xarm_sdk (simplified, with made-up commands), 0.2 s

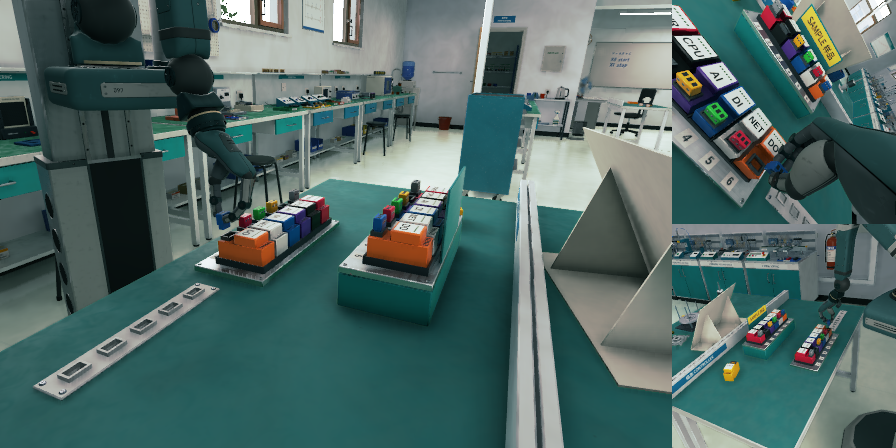R 447 20 889, -9 -25 -96, 91 37 -18, 11, tips 15 34 123, 22 60 125, 4 59 125. Base. Camera 1078 -354 1128, -65 68 -34, 71 70 3
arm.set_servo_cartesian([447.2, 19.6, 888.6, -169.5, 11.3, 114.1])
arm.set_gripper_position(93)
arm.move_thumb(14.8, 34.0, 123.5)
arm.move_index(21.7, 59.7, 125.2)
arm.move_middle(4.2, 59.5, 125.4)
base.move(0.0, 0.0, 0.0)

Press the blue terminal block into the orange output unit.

arm.set_servo_cartesian([440.2, 34.3, 881.4, -170.4, 10.6, 114.0])
arm.set_gripper_position(4)
arm.move_thumb(16.8, 49.0, 118.6)
arm.move_index(20.8, 48.2, 121.2)
arm.move_middle(4.4, 52.6, 122.4)
